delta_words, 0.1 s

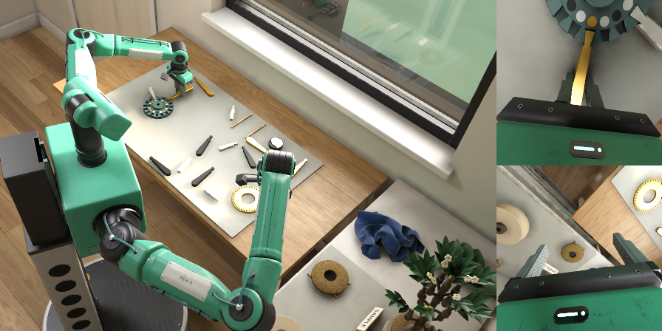R 139 1207 879, 1 100 1, -17 -1 99, 110. L -195 1508 1710, 1 100 1, -71 0 70, 20. Base. Camera 2317, 5 75 66, 100 -6 0

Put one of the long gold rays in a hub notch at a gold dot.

L down 6 close 10 B500500500
